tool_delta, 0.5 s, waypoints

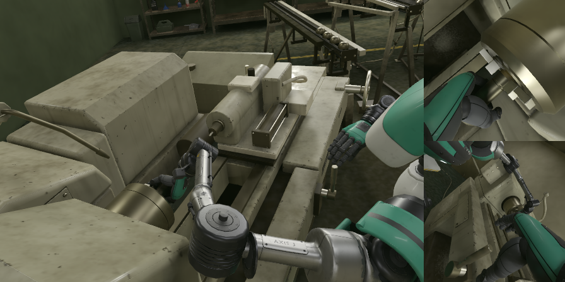R 343 664 799, -50 86 -12, -61 -45 -65, 96, tips 15 -12 123, 21 106 124, 4 106 125, -13 107 122, -28 104 103. L -267 603 693, -93 17 33, -8 -96 28, 12, tips 14 -35 123, 20 -78 128, 5 -47 110, -13 -104 120, -30 -101 104. Camera 778, -8 55 83, 99 14 0

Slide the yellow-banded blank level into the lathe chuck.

R501500499500500500500t500500500i500499500m500499500l500500500 L500500498499500499575t489549498i501471496m502471515r500490499l498488493
